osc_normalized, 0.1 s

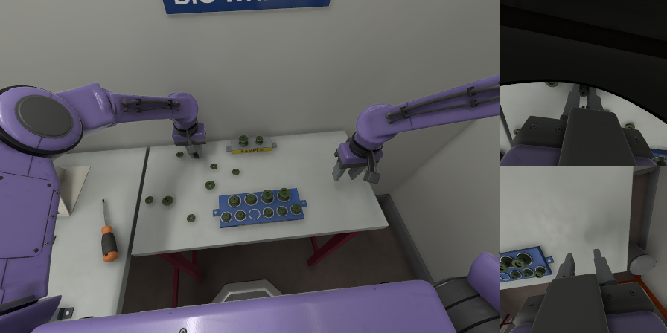R 423 -311 92, 0 0 -100, 1 -100 0, 38. L 601 134 19, 2 0 -100, 1 -100 0, 18. Base. Head -6 57. Camera 120 -7 637, 55 -5 -84, -10 -99 0

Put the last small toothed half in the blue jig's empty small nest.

[0.000, 0.000, 0.000, 0.000, 0.000, 0.000, 0.19, -0.008, -0.004, 0.043, 0.000, 0.000, 0.000, 1.00, 0.000, 0.000, 0.000, 0.000, 0.000]
